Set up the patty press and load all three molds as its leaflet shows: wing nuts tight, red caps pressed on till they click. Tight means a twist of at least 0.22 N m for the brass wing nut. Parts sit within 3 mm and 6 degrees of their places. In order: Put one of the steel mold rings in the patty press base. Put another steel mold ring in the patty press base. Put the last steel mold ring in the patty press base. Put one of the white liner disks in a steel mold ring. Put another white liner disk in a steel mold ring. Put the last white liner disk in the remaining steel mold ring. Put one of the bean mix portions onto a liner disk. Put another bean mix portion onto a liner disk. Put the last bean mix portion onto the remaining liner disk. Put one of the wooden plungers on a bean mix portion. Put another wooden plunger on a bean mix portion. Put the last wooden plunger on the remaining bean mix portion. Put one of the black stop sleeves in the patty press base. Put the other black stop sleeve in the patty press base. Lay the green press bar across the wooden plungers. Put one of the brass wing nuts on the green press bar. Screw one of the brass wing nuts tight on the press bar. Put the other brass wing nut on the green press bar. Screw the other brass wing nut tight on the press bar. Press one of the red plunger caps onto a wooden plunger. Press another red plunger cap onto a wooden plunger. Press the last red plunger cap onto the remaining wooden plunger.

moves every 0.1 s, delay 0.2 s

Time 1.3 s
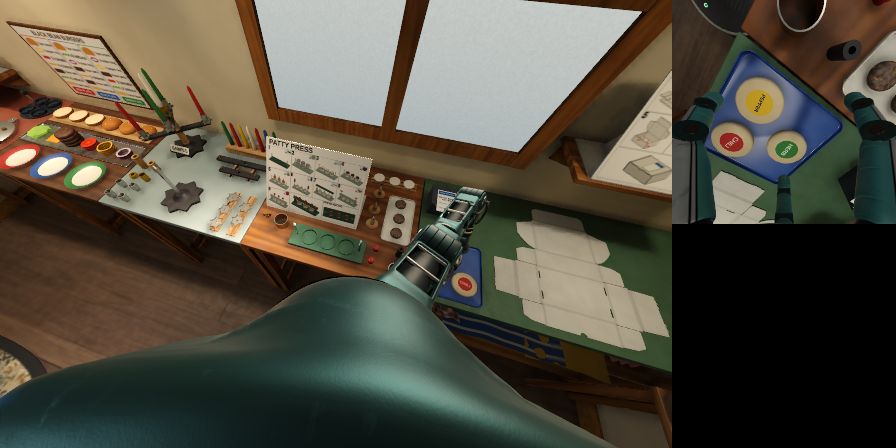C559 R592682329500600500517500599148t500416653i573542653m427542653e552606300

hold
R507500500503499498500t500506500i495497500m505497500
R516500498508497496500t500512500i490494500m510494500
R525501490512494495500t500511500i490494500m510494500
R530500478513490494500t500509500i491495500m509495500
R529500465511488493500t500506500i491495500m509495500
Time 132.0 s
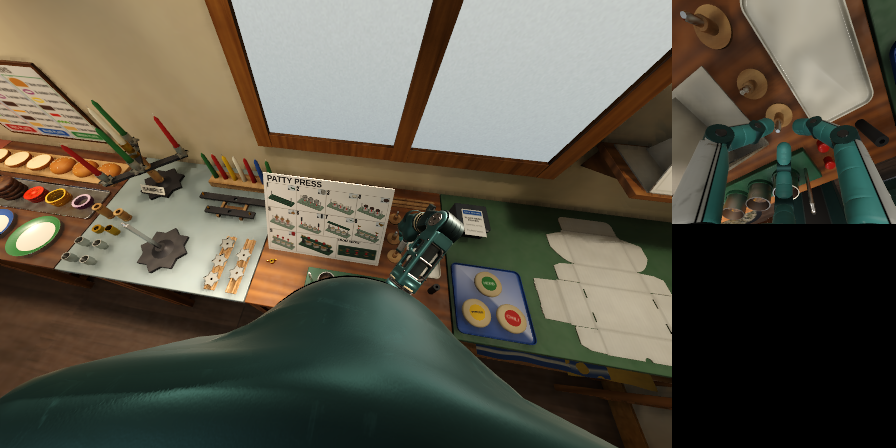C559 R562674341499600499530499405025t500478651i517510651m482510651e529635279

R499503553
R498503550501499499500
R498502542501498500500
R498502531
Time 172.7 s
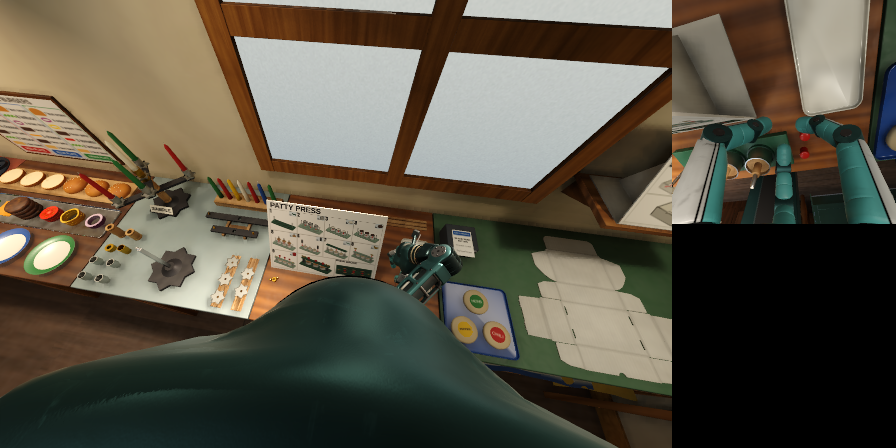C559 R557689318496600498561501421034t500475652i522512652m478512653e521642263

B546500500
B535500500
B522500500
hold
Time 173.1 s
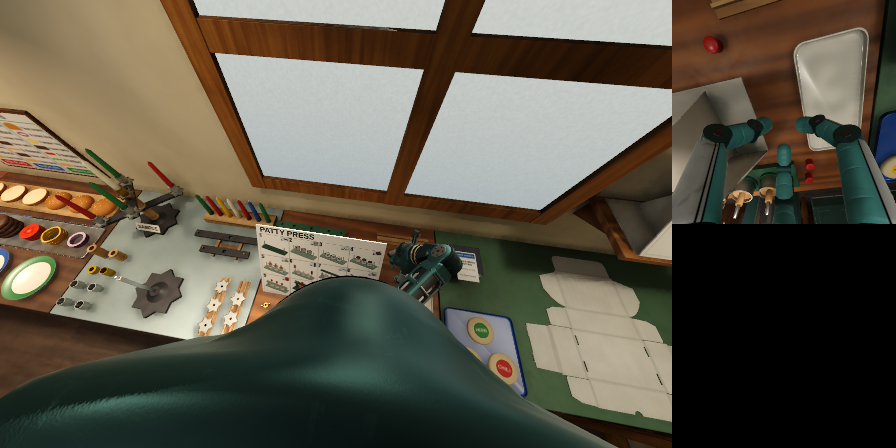C559 R557690317496600497562500421034t500475652i522512652m478512653e520642259

hold
hold
hold
hold
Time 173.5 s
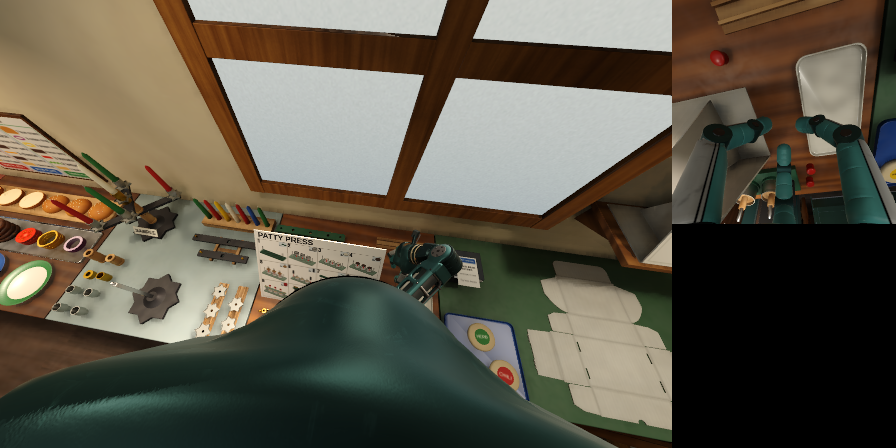C559 R557690318496600498562501421034t500475652i522512652m478512653e521642262

hold
R497503511499495501500
R492505519499490501500
R487506526499487501500
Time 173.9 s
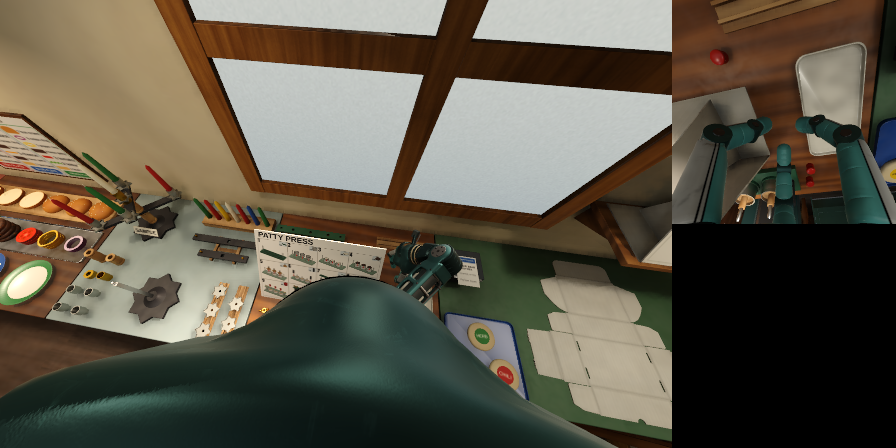C559 R557690318496600498562501422034t500475652i522512652m478512653e521642262

R483506530499484501500
R477505530500482501500
R471503527500482501500
R466501523500482501500
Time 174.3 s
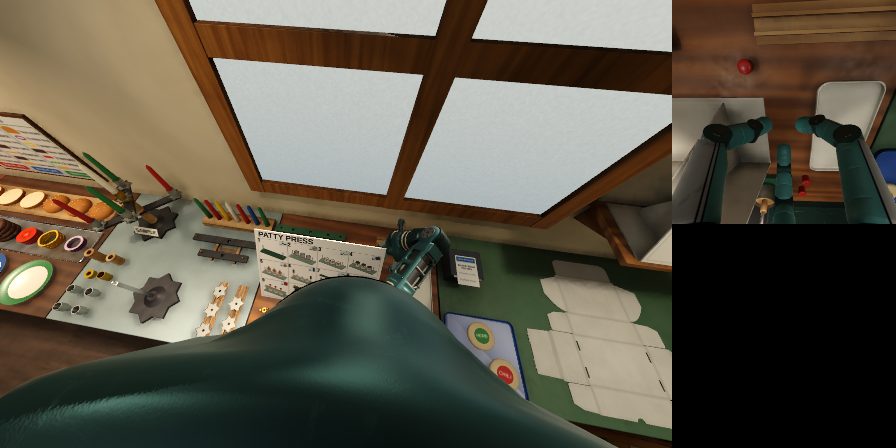C559 R551693330495600495578500437034t500475652i522512652m478512653e524639271

R464499519501482500500
R462498517501482500500
R460498516501482500500
R459499515501482501500
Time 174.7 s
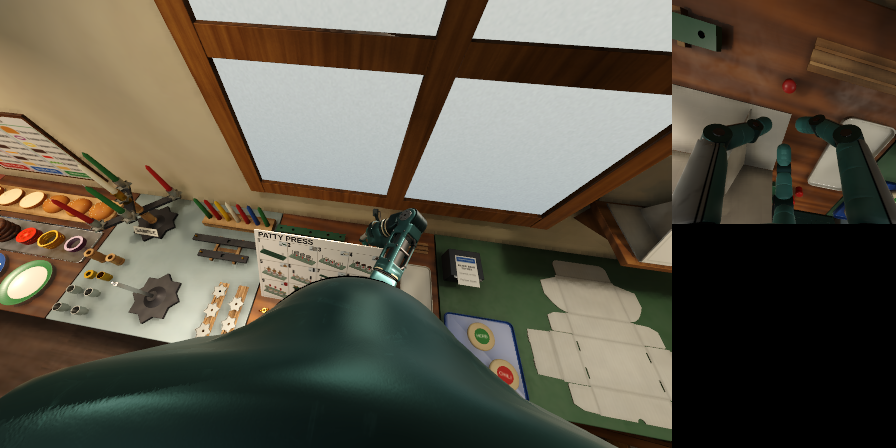C559 R535693340497600494592501461034t500475652i522512652m478512653e522637278

R459499513501482501500
R458499512501482500500
R457501512501482500500
R457502511501482501500
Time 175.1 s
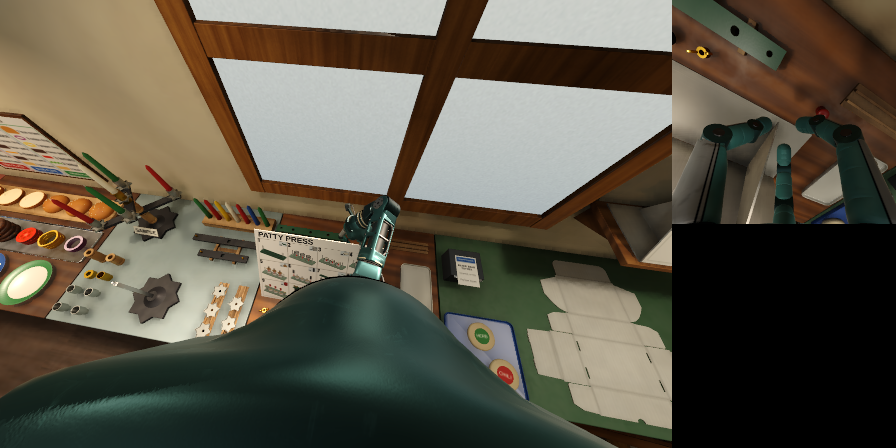C559 R517692346498600494599501488034t500475652i522512652m478512653e516636284

R457502510501482501500
R457504508501482501500
R456505508501483501500
R455505506502483501500
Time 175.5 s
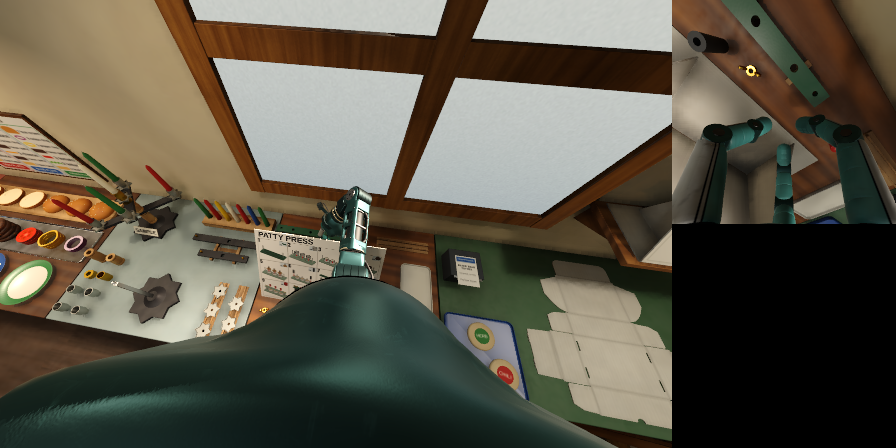C559 R498693351500600495599501517034t500475652i522512652m478512653e509633290

R455505505502482501500
R457506504502482501500
R459505503502483501500
R465504502502487501500
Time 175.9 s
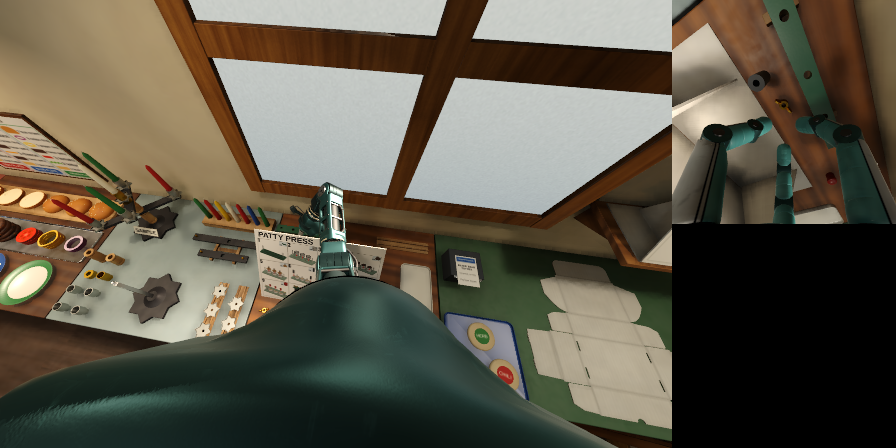C559 R478696354500600497590501543034t500475652i522512652m478512653e500629297

R475503502502490500500
R487501501
R497500500500499501500
hold
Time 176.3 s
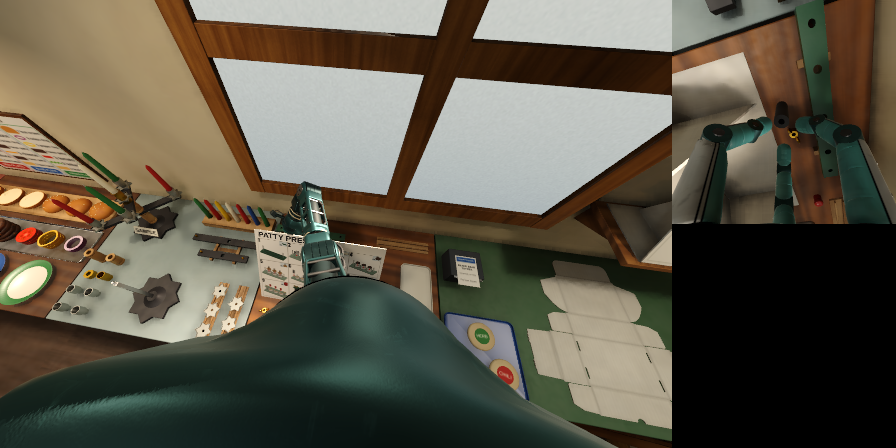C559 R465698354501600500581499559034t500475652i522512652m478512653e492624302

hold
hold
hold
R499505499
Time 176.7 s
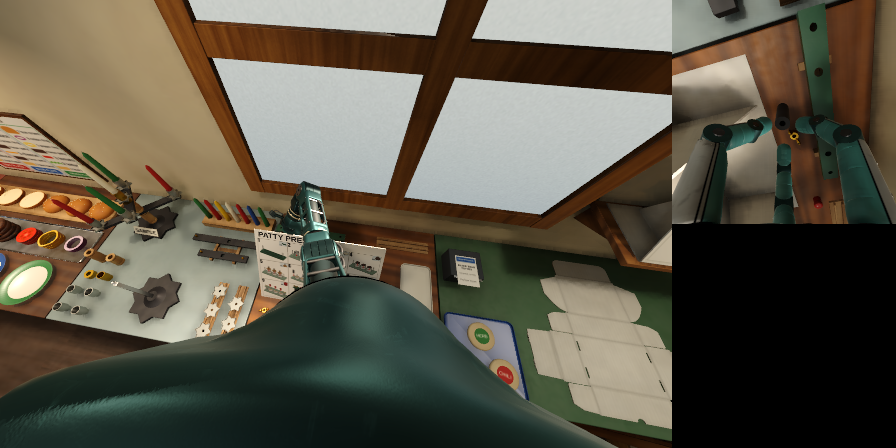C559 R464698354500600500581500559034t500475652i522512652m478512653e492624302

R499511498
R499514499
R500514500
R500512500
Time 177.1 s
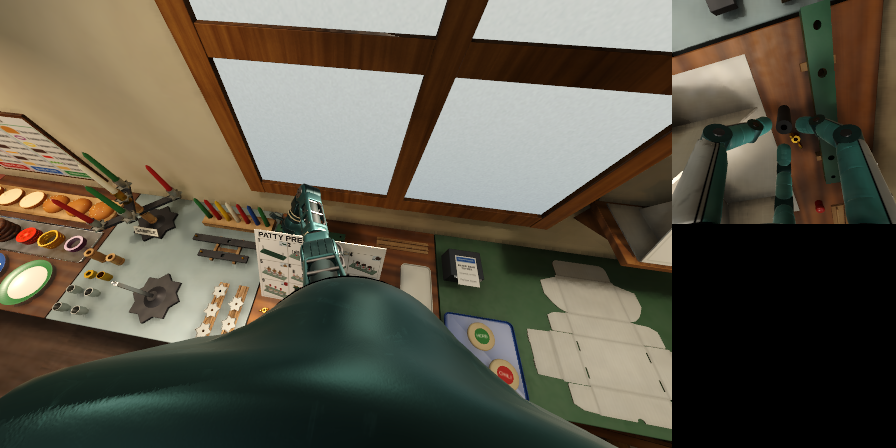C559 R464701354500600500581500559034t500475652i522512652m478512653e492624303

R500509500
hold
R500501500
hold
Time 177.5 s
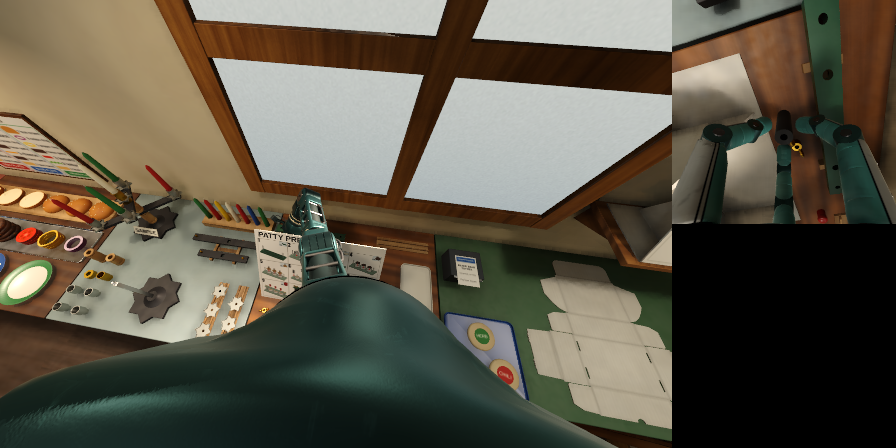C559 R464706354500600500581500559034t500475652i522512652m478512653e491621305

hold
Rt500503500i498499500m503498500
Rt500505500i496498500m505497500
hold
Rt500505500i496498500m505497500
Rt500505500i496498500m505497500
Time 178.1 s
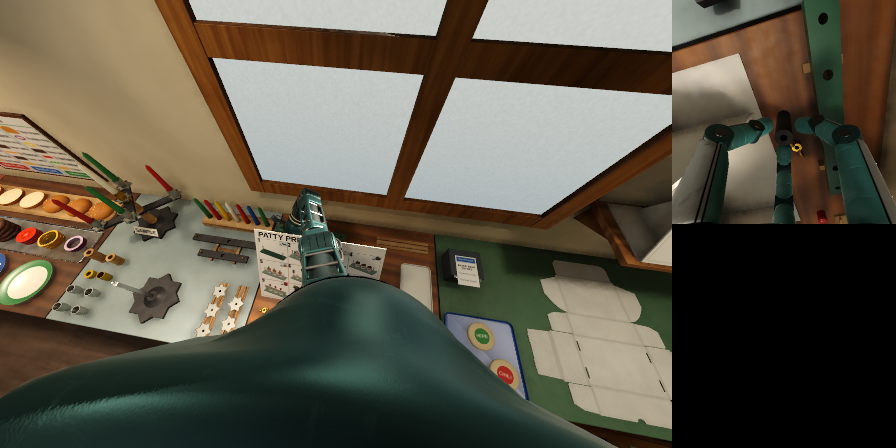C559 R464706354500600500581500559029t500477652i520512652m481511653e491621306

Rt500505500i496498500m505497500
Rt500505500i496498500m505497499
Rt500502499i497498499m504498498
Rt500506497i492495496m509495495
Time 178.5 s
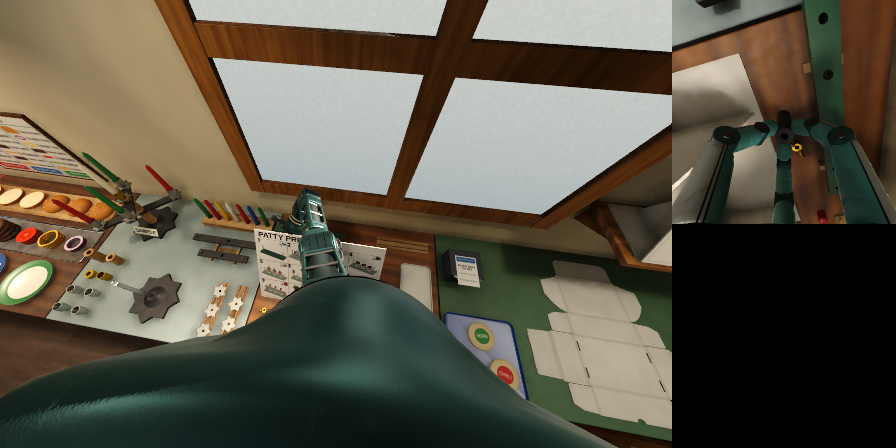C559 R464706354500600500581500559018t500483653i516509653m486508654e491621306

Rt500510494i487492492m514492491
R500498500t500511494i486492492m515492491
R500487500t500510495m514492492
R499474501500502501500
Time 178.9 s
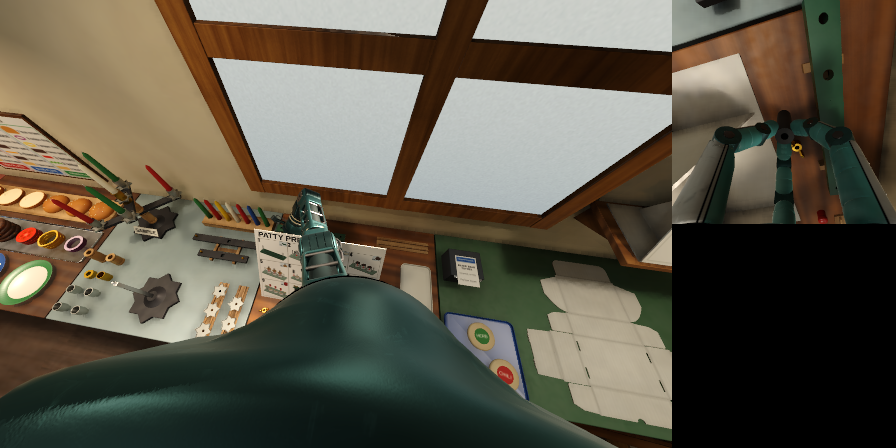C559 R464705354500600500581500559016t500484652i515509652m487508652e491621305

R497461502500507502500
R496453502500510503500
R495450501500511504500
R495449499501512504500
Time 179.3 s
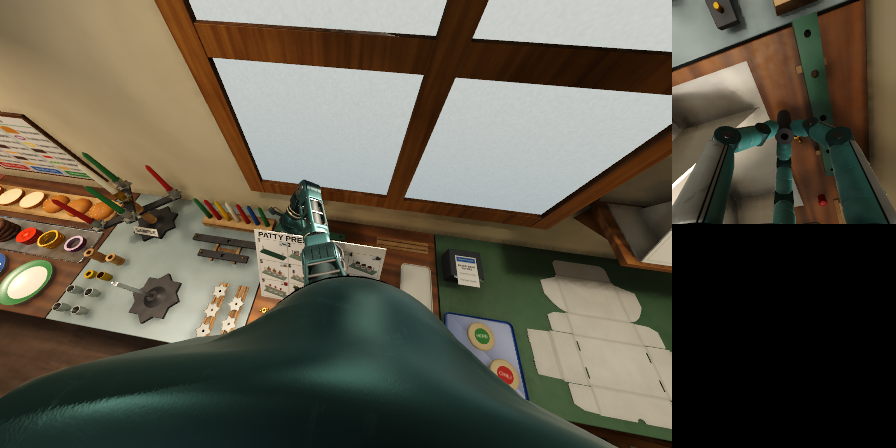C559 R463690355497600501586502552016t500484652i515509652m487508652e493627299

R496448496501513504500
R496449494501512505500
R495449492501512505500
R495450490501512505500
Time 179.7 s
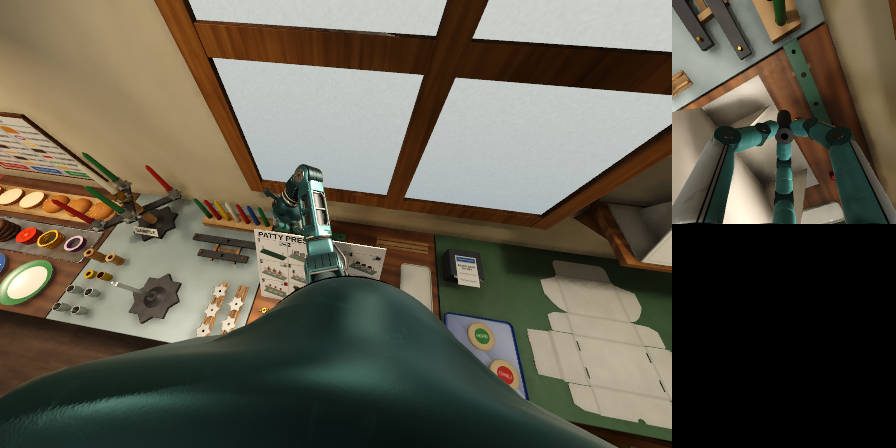C559 R461667354490599504593508535016t500484652i515509652m487507652e494630295

R495451486501513505500m512493493
R496452483501513506500
R495458476501512506500
R496466470501512506500
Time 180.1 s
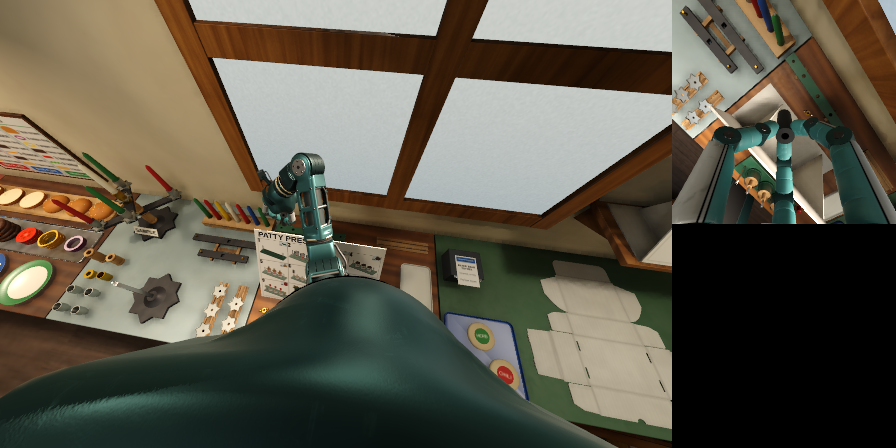C559 R458645348484598509597515517016t500484652i515509652m488507652e495631294

R498481467500511504500
R501496466498509502500
R506513465497508499500
R512525466496507497500
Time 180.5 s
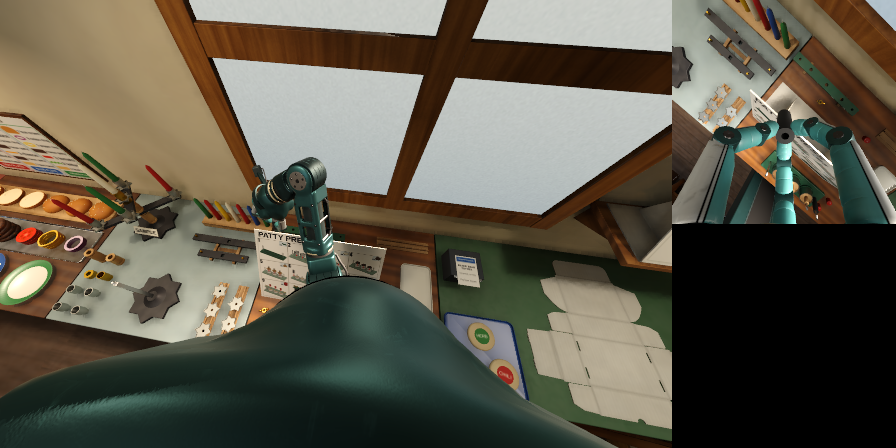C559 R458636334479597513598521501016t500484652i515509652m488507652e495635286

R516533468495506495500t500508496i489492493m510495495
R519535471495505494500t500506497i491493495m507496496
R518532476496504494500i490493494
R515526482497503495500i490493494
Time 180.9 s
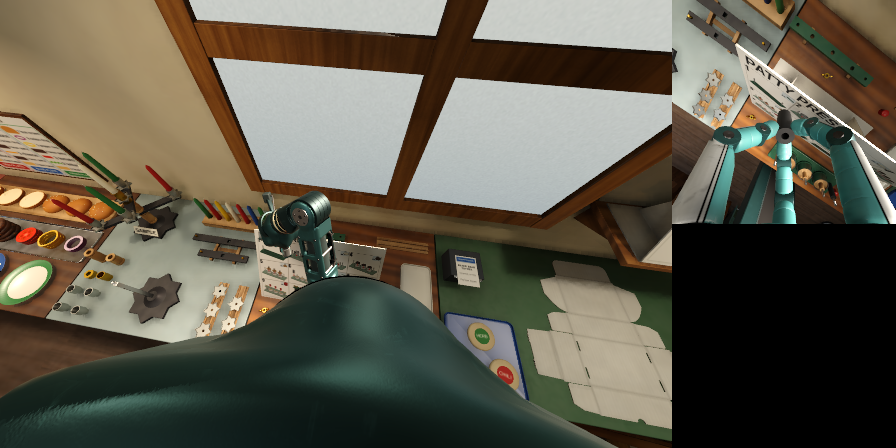C559 R463647321486599509599515492016t500484652i516509652m488507652e498641273

R508515490i490493494m508496496
R502505497499501499500i490493495
Ri490493495
Ri490493495
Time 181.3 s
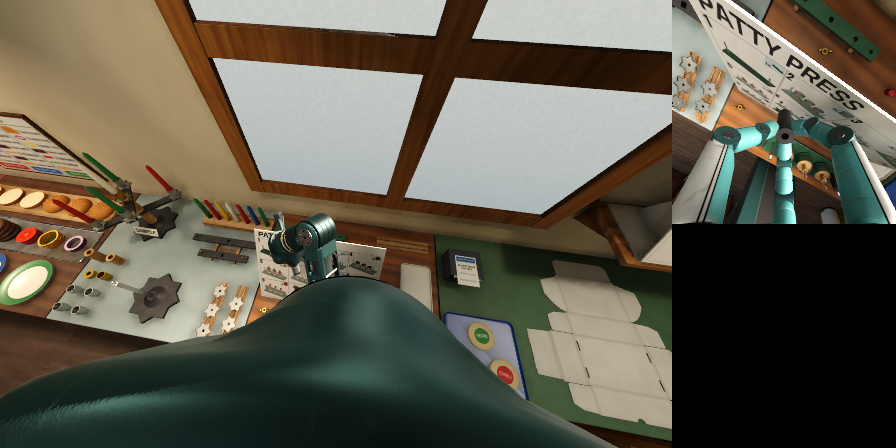C559 R469657314492599506599509487016t500484652i516509652m487507652e501644260

Ri490493494 B499500500
Ri490492494 B491500500
Ri490492495 B477500500
Ri491492495 B462500500
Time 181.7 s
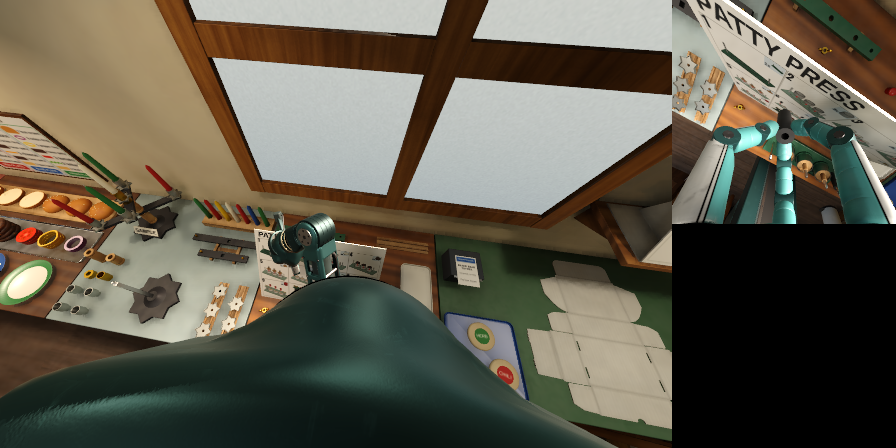C559 R468657314492600505599509487016t500484652i516509652m487507652e501644260

Ri491492495m508496497 B452500500
Ri490492494 B447500500
Ri490492494m508496496 B448500500
Ri490492494m508496496 B456500500
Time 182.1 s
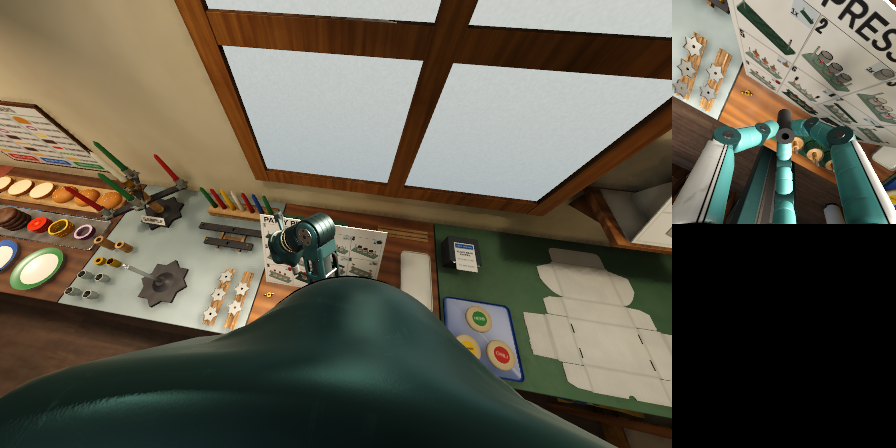C559 R468657314492600505599509487016t500484652i516509652m487507652e501644260

Ri490492495m508496496 B469500500
Ri490492495m508496496 B485500500
Ri490492494m508496496
Ri490492494m508497496
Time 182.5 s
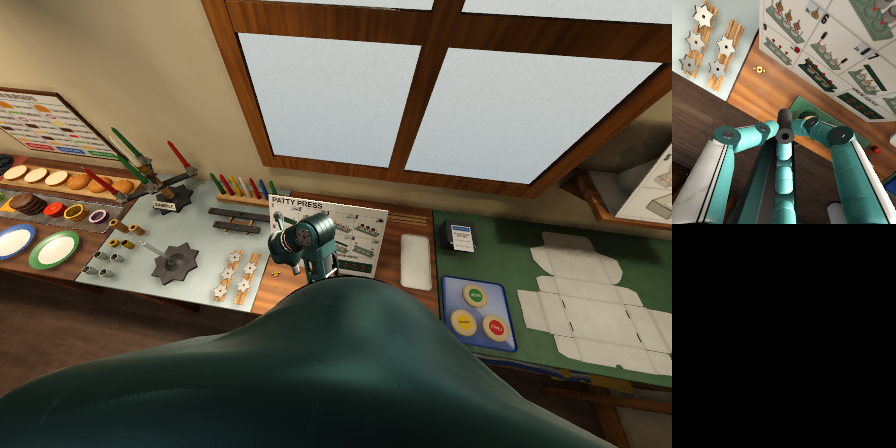C559 R469656315492599506599509487016t500484652i516509652m487507652e501644262

Ri490492494m508497496
Ri490492494m507497496
Ri490492494m507497496
Ri490492494m508497496
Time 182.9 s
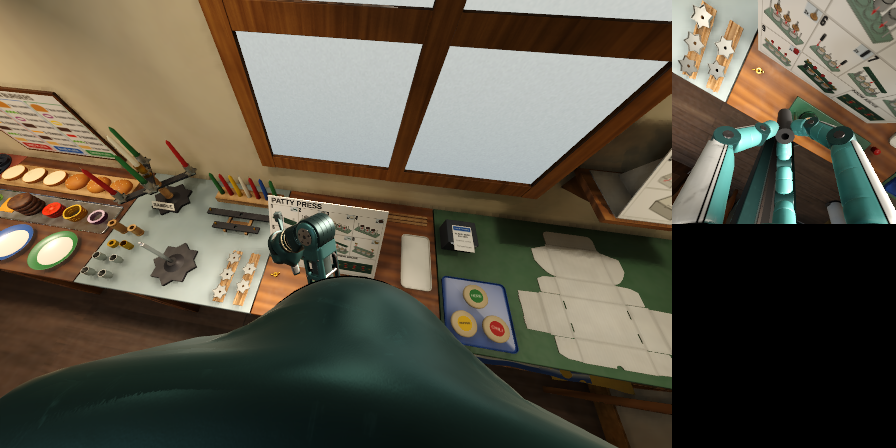C559 R468657314492600505599509487016t500484652i516509652m487507652e500644259

Ri490492495m508497497
Ri490492494m507497497
Ri490492494m507497497
Ri490492494m508497496
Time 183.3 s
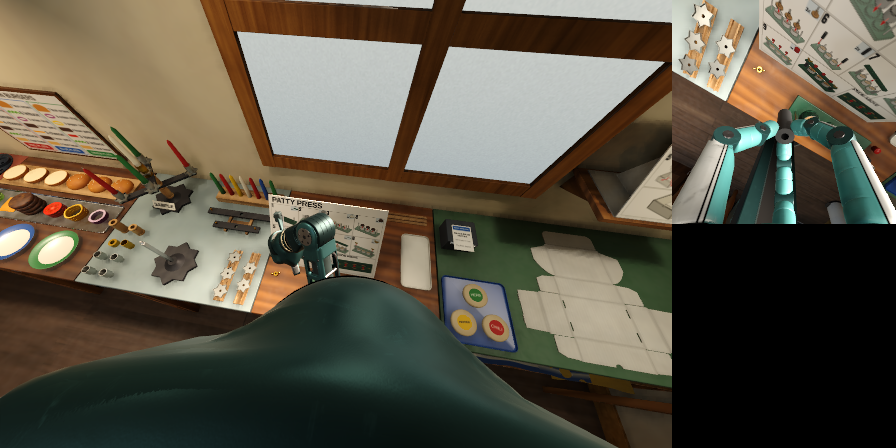C559 R468657314492600505599509487016t500484652i516509652m487507652e501644260

R504507494499501499500t501507497i490492494m508497496
R510518489498502498500i490492495m507497497
R516528484498503497500i490492494m507497497
R521534480498504496500i490492494m507497497
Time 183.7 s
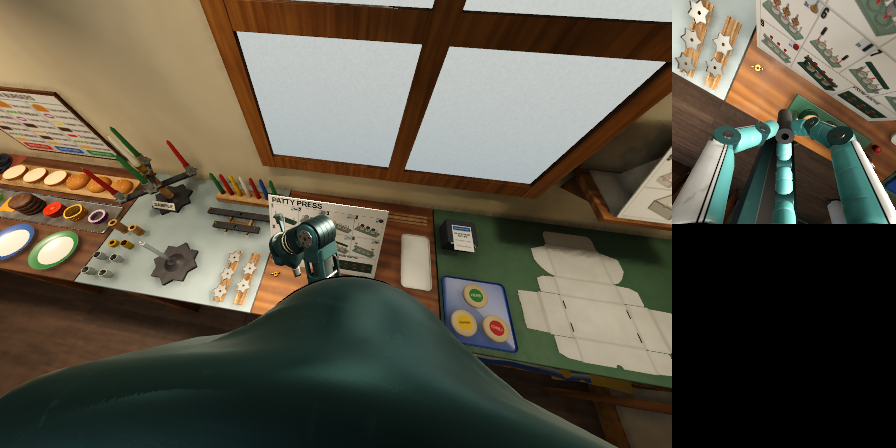C559 R470659313493600504599508486016t500484652i515509652m487507652e501644258

R520532480497504496500t501507497i490491494m507497497
R515525483498503496500t501507497i490491494m508497497
R508515490499502497500t501507497i489491494m508497496
R503506497t501507497i490491494m507497497
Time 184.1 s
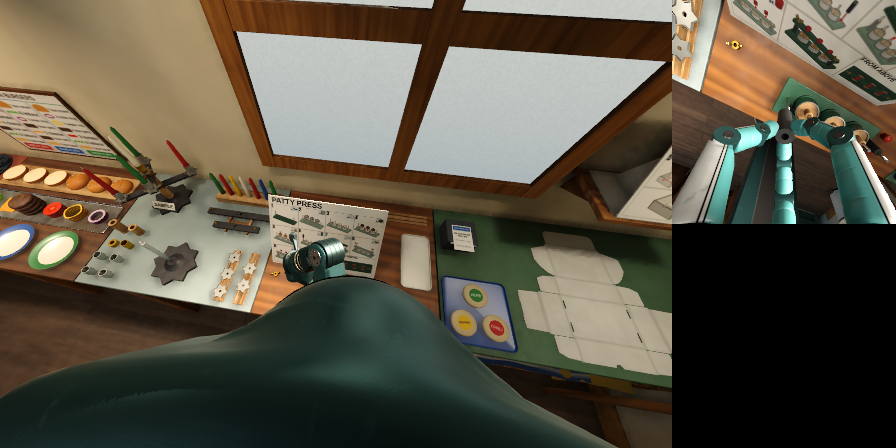C559 R478673304498600500598502480016t500484652i515509652m487508652e504645244

Rt501507497i490491494m507497497
Rt501507497i490491494m507497497
Rt501507497i490491494m507497497
Rt501507497i490491494m507497497
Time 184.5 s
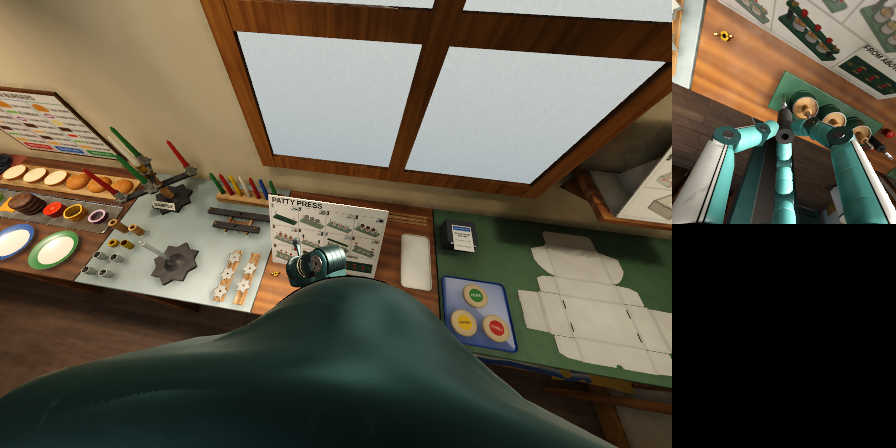C559 R480675303500600500598500479016t500484652i515509652m487508652e504645239

Rt501507497i490491494m507497497
Rt501507497i490491494m507497497
Rt501507497i490491494m507497497
Rt501507497i490491494m507497497
Rt501507497i490491494m507497497
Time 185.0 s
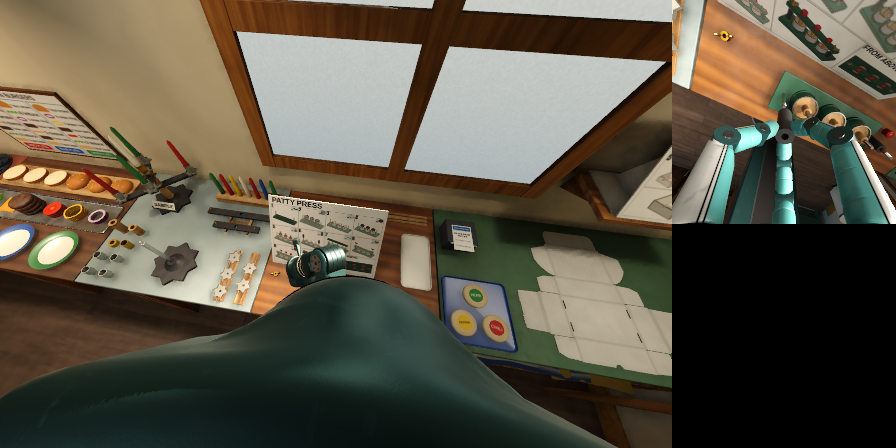C559 R480675303500600500598500479016t500484652i515509652m487508652e504645239

R499503501499500500500t501507497i490491494m507497497
R498508504498500500500t501507497i490491494m507497497
R498510504t501507497i490491494m507497497
R499510503t501507497i490491494m507497497
R500509501t501507497i490491494m507497497
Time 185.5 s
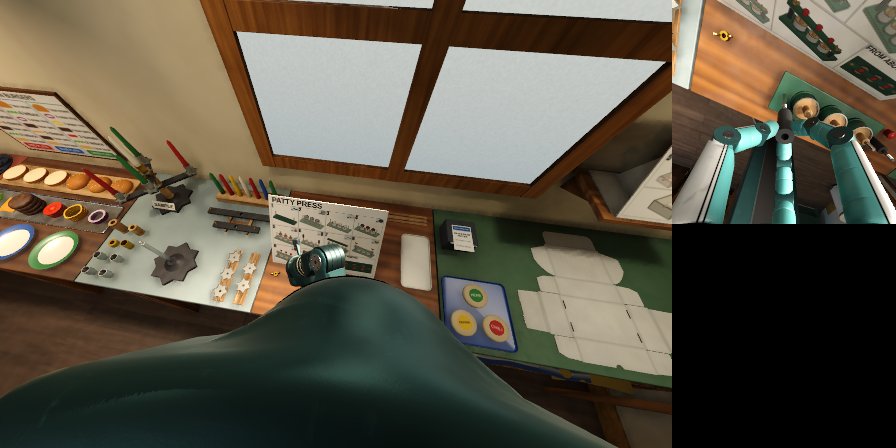C559 R479678304500600498598499479016t500484652i515509652m487508652e504645241

R500507500t501507497i490491494m507497497
R500504499t501507497i490491494m507497497
Rt501507497i490491494m507497497
Rt501507497i490491494m507497497
